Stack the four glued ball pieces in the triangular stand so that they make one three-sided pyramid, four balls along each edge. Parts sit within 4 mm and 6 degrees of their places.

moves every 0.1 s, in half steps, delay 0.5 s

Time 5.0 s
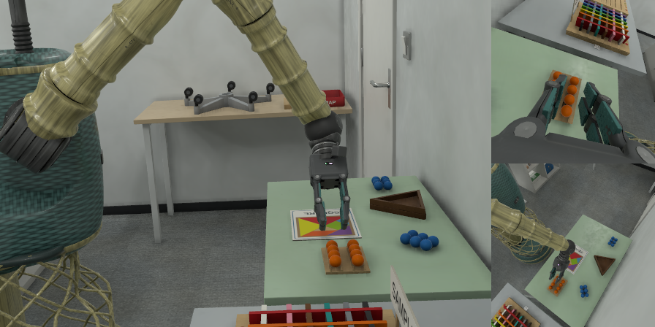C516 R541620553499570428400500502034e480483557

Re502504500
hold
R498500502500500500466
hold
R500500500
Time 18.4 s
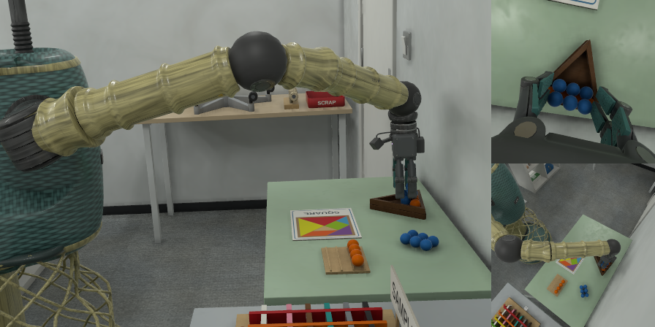C516 R596626620503600499517501599076e505532549

hold
hold
R498496500e499504494
R495474497e496494488
R494452487498496498480
R487450468484474490500
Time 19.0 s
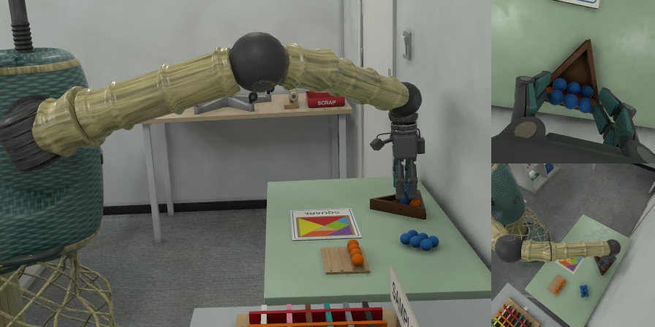C516 R596626620503600499517500599085e505532549

R478466451469452485500
R477480445459438486500e477450485
R481488444454432489500e483458493
R483496444448432494500e484460503
R483496446445434499500e486460512
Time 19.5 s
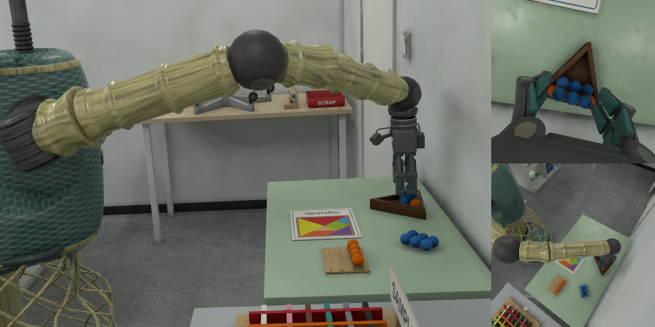C516 R596621619504600498515501599074e504530547

R483496448442436505500e487462520
R486496450440438508500e488464528
R486498452437442512500e491468534
R488498451436444519500e494472537
R490500451442446528500e492476526
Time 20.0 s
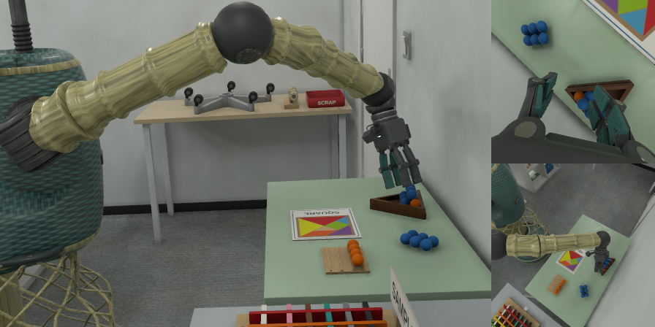C516 R590615603526590466458542580065e497514544

R490502449448446539500e491482510
R489506447453446548500e491486493
R492510449458448552500e490488486
R496514452462450551500e491492485
R497520460467454546500e496496487
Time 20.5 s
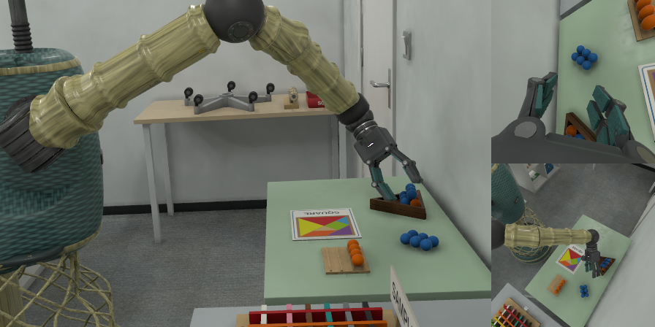C516 R586614589543568441422561513065e494506550

R498526466477468532500
R499530472487482518500
R499520484
hold
hold
